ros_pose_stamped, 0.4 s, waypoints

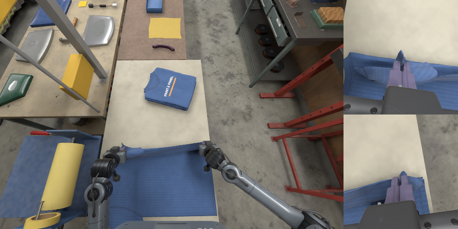R 340 -195 84, 45 0 -89, 1 -100 1, 4. L 301 265 156, 45 1 -89, 1 -100 0, 4. Base. Head 0 69. Camera 216 0 900, 36 0 -93, 0 -100 0
right_pose: {position: {x: 0.3400, y: -0.1955, z: 0.0840}, orientation: {x: 0.973, y: 0.003, z: 0.231, w: 0.002}}
right_gripper: {position: 0.0042}
left_pose: {position: {x: 0.3005, y: 0.2652, z: 0.1559}, orientation: {x: -0.973, y: -0.004, z: -0.229, w: 0.002}}
left_gripper: {position: 0.0040}
base: {forward: 0.0000, left: 0.0000, turn_left: 0.000}
head: {pan: 0.000, tilt: 1.201}

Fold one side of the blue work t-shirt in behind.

right_pose: {position: {x: 0.3665, y: -0.1950, z: 0.0945}, orientation: {x: 0.985, y: 0.003, z: 0.175, w: 0.002}}
right_gripper: {position: 0.0000}
left_pose: {position: {x: 0.3529, y: 0.2659, z: 0.1897}, orientation: {x: -0.985, y: -0.004, z: -0.174, w: 0.002}}
left_gripper: {position: 0.0000}
